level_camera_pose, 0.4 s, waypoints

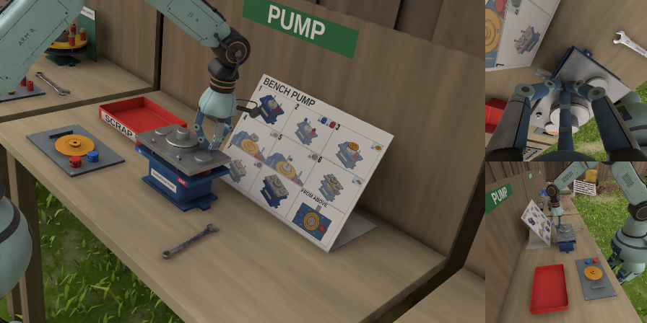R -5 615 1204, -8 100 1, -69 -5 -72, 7, tips 0 -18 147, 6 4 147, -9 3 146. Base. Camera 758, 6 48 88, 99 -12 0
R499654551492600501431495428007t500500500i500500500m500500500 B500500500

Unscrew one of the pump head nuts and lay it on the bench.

R498654551492600500503500400000t500505498i494497496m507498497
